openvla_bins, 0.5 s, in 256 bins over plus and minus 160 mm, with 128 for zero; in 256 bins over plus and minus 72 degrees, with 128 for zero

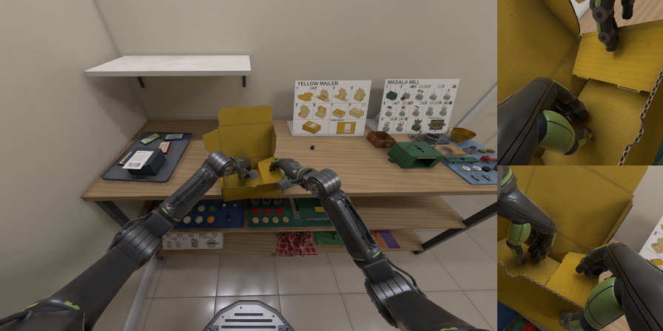R 103 46 642, -31 46 83, -21 -89 41, 64, tips 16 5 124, 21 82 125, 4 86 125, -11 95 120, -28 81 109. L -14 52 706, 7 65 76, -43 71 -56, 12, tips 15 -33 124, 21 -60 125, 4 -60 125, -12 -61 122, -28 -63 109. Base. Head 0 43. Camera 543, 0 -73 -68

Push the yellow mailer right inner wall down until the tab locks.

128 128 127 128 128 128 161 128 128 128 128 128 128 128 128 128 128 129 128 128 128 128 126 139 132 128 128 128 37 129 130 128 128 128 128 128 128 128 128 128 128 128 128 128 128 128 128 128 128
